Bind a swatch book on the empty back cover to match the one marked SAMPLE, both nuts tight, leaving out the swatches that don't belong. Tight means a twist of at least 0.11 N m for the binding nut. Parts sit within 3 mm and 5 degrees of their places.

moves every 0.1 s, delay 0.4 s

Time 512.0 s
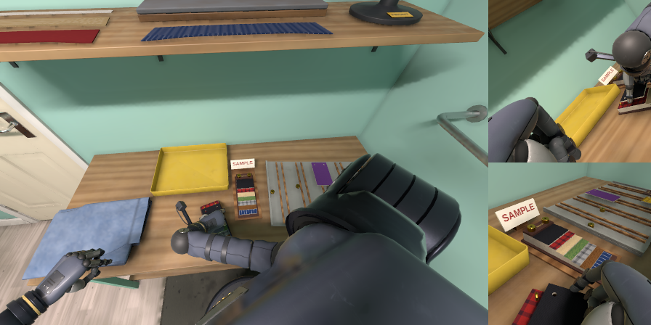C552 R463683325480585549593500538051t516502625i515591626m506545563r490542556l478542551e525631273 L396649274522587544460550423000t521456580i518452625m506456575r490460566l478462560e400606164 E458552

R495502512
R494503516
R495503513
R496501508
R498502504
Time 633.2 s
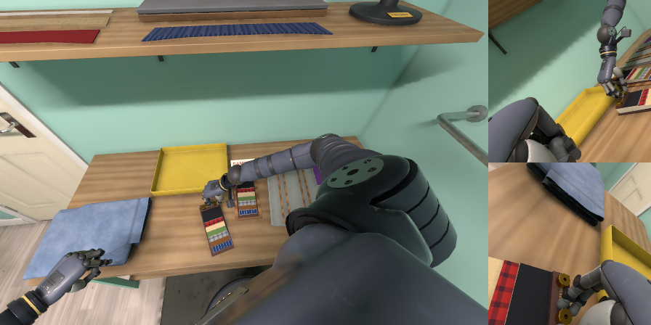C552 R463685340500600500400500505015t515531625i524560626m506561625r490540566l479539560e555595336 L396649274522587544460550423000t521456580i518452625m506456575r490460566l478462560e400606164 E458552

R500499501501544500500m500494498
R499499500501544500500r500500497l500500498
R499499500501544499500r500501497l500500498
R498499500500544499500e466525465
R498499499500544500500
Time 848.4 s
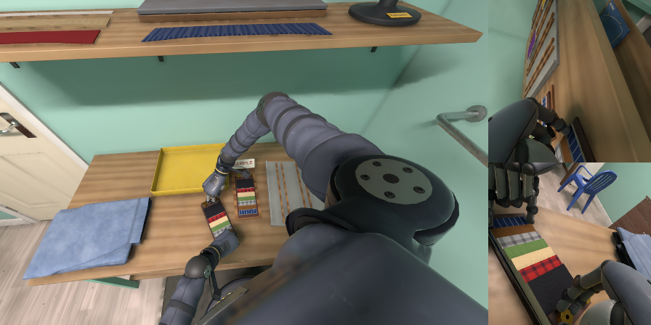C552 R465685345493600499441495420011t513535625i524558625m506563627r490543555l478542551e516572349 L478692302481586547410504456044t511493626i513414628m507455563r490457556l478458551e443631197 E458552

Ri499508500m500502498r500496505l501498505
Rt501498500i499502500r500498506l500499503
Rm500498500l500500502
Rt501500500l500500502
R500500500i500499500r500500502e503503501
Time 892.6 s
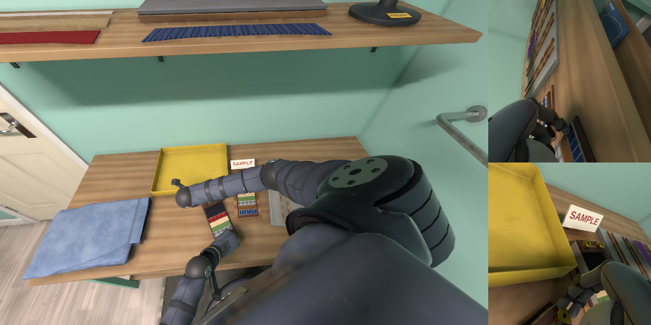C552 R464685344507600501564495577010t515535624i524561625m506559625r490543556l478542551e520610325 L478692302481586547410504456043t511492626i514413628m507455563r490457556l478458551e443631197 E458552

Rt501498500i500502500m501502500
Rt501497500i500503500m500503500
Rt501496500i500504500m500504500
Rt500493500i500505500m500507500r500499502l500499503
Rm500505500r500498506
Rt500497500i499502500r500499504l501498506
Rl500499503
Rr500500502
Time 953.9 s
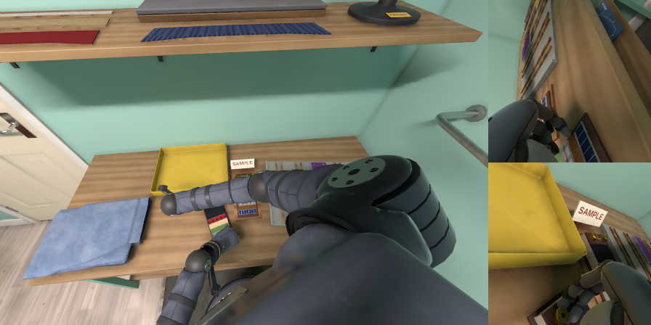C552 R454685337508600500564495577008t514535623i524561625m506554622r490543556l478542551e510613318 L477691304478586546409499459035t515488624i515419625m506457574r490460566l479461560e442631200 E458552

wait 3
Rt508521492i497481492m500498499 Lt508497500
Rt504510497i498491497m500499500
Rt500499500i499500500m500501500
R499501501t500499500i499502500m500502500
Rt500498500i500503500m500503500
Rt501497500i500504500m500504500
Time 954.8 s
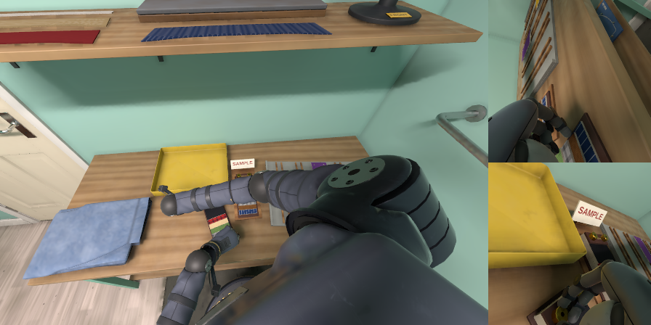C552 R455685337508600500564495577008t515535623i525562626m506553623r490543556l478542551e510613318 L477690304478586546409499458034t515487625i515419625m506457574r490460566l479461560e443631200 E458552

Rt501492500i500506499m500512501r500498502l500499502 Lt508498499
Ri500503499m500514502r500499504l501497503
Rt500495501i500501500m500509502r500499506l501499503 Lt502499500
Rl501498503 Lt502499500
Rl500500505 Lt501500501
Rr500500502
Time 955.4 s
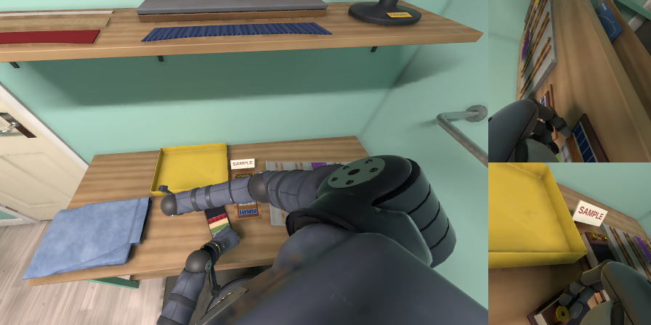C552 R455685337508600500564495577022t515528623i524568625m506562623r490542557l478541552e510613317 L478691303478586546409499458034t518487624i515419625m506457574r490460566l479461560e443631200 E458552

Rr500500502
Rr500500502 Lt501500500
hold
Rr500499501
R499496502500496503500r500499501 L498505500500500500500t501500500
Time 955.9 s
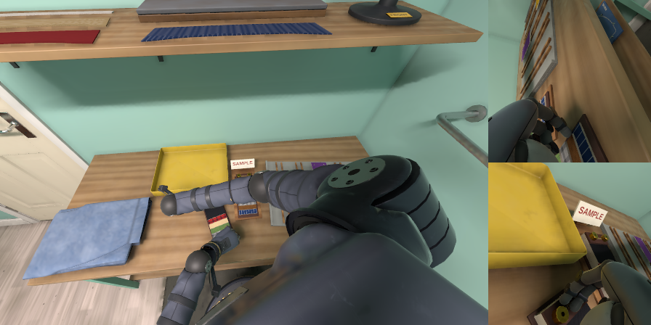C552 R454685337508600500564495577028t515525624i524568626m506568625r490542563l478539559e510613317 L478691303479587545409500458034t516487624i515419625m506457574r490460566l479461560e443631200 E458552

R498488503499491507500 L498505500499500502500
R499488503499486507500r500499501 L498506500
R500494502499482503500 Lt500500501
R500500501500476501500 L498506499t500500501
R499500501500469500500e522490517 Li500500501
R500500501500463500500
R501501501500462500500 Lt501500500
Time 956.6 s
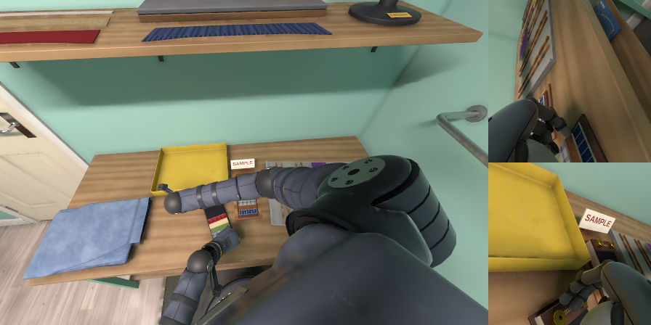C552 R454682338501600500554500584028t515525624i524568626m506568625r490541565l478539559e517613321 L478691303477586545409497458035t516488624i515419625m506457574r490460566l479461560e444631200 E458552

R501501501500467500500e523485517
R500500501499474500500 Li501500500
R499502500501480499500
R498505499505484497500
R499506500506490497500
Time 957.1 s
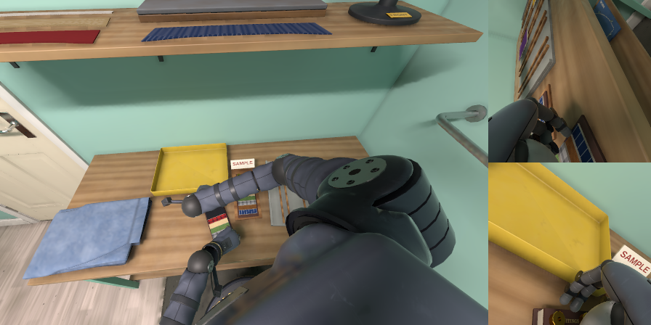C552 R454681338500600500499500600028t515525624i524568626m506568625r490540566l478539559e529607329 L478691303476586545410497457035t515488625i515418626m506457574r490460566l479461560e444631200 E458552

R499503501503496499500 Li500501499
Lt501499499
hold
Ri500498499
R500502500t501502499 Lt501499500
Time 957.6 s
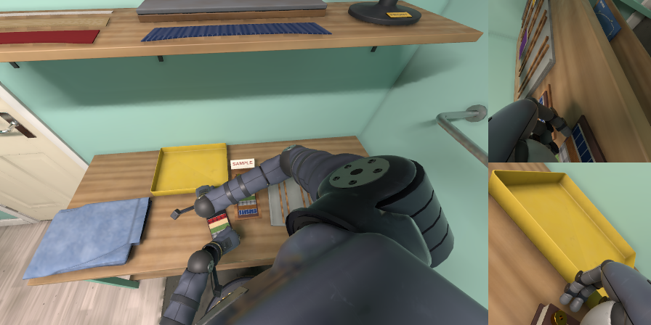C552 R454682338503600506464495593028t515525624i524568626m506568625r490540566l478539559e533604333 L478691303476586545410497457035t515488625i515418626m506457574r490460566l479461560e444631200 E458552

R500505500t501507499i500496499m500498500r500500499l501500499
R499506501t500502500i500501500m501500500r499500500l501500500 L497505500
R499505501t500505500i500499500m500498500r500500499l500500499 Li500501501
R499504501t500497501i500502501m500501501r500500501l500500501
Rt500502500i500499500m500498500r500501500 Lt501498501
Rt500498500i500501500m500501500r500500501
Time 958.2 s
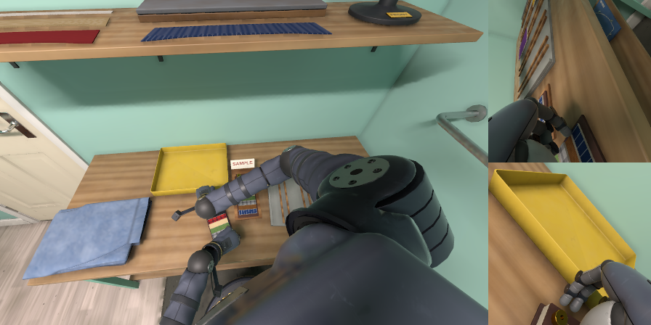C552 R454683338503600507464495593025t515527624i524566625m506568625r490540566l479539559e533604333 L478691303476586545410497457036t515488624i515418625m506457574r490460566l479461560e444631200 E458552

R499500500i500499500m500499500
Rt500503500i500496500m500495500
Ri500496500m500495500
Ri500496500m500495500
Rt500503500i500496500m500495500
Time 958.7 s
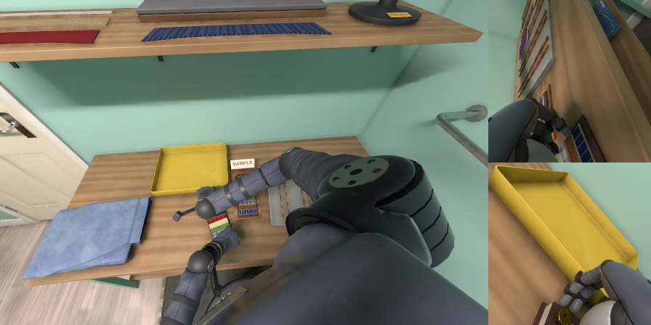C552 R454685338503600507464495593023t515529624i524566625m506567625r490540566l479539559e533605332 L478691303476586545410497457035t515488625i515419626m506457574r490460566l479461560e444631200 E458552

Rt500503500i500496500m500500499
Rt500502500i500499500m500498499 Lt502498499i501501499
Rt500506498i499498499m500496498r500500498l500500498
Rt500508497i499497498r500500497
Rr500500497l501500497 Li500501500
Rt500508498i499495499m499495498r500500497
Rr500500497l501501498
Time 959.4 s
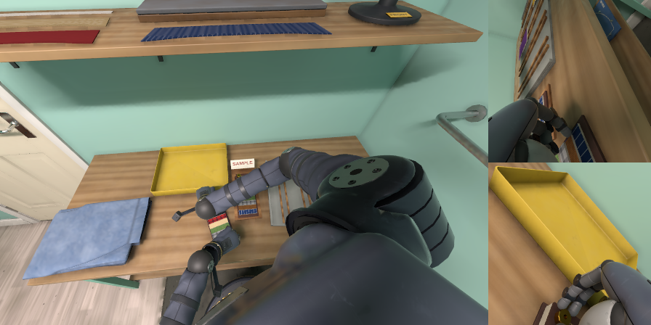C552 R454685338503600507464495593015t515532624i524562626m506562625r490540566l479539559e533605332 L478691303476586545410497457035t515488624i515419625m506457574r490460566l479461560e444631200 E458552

Rr500500497l501500498
Rr500500497l500500498 Lt501497501
Rt501513496i499493498m500493498l500500498
R500501501500501500500t502517494i499491497m500491497r500501497l500500498
R500501501500503500500l500501498
R500500501500506500500m500491496 Li499502501
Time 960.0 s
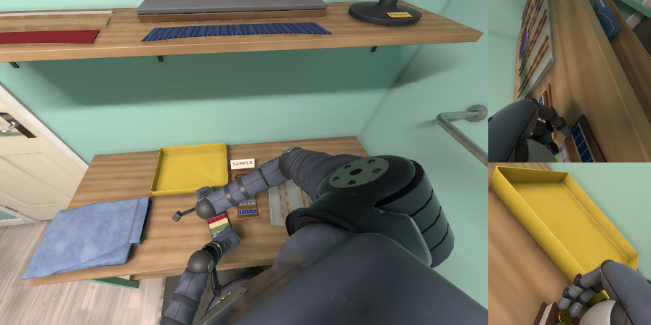C552 R454685338503600507464495593013t515533624i524561625m506561625r490540561l479540555e533605332 L478691303476586545410497457036t515488624i515418625m506457574r490460566l479461560e444631200 E458552

R500500501500508500500r499501499l500501499
R499501500500510500500l500501499e491503496
R499501500500512500500
R499500500500514499500r500501499 Li501501500
R500500500500511499500
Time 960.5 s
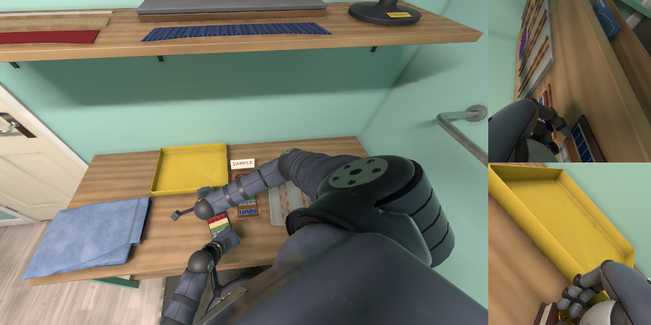C552 R454685338503600507470495595011t515534624i524560625m506560625r490541557l479541552e532605332 L478691303476586545410497457035t515488625i515419626m506457574r490460566l479461560e444631200 E458552

Rt504518494i498491497m500489496r500502499 Lt502497499
Rt505520493i497490497m499487495
Rt505522492i497489496m499486494 Li500502499
Rt506524491i497488496m499485493 Lt501497500
R500501501500505500500t506525490i498487495
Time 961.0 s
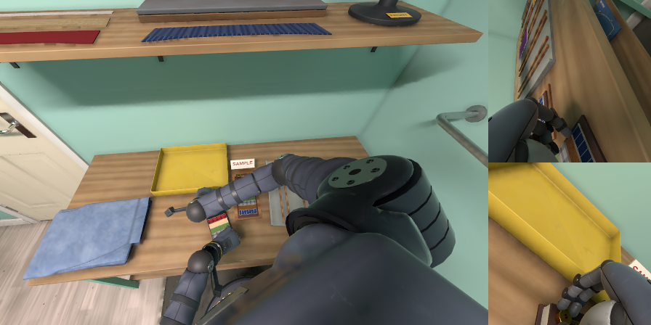C552 R454685338505600506489495599011t513534623i524560625m506561626r490542556l478541551e528608329 L478691303476586545410497457035t515488625i515419626m506457574r490460566l479461560e445631200 E458552

R499500501500513500500
R499500500499513500500t506525489
Rt507525489m499485492 Li501501500
hold
hold
hold
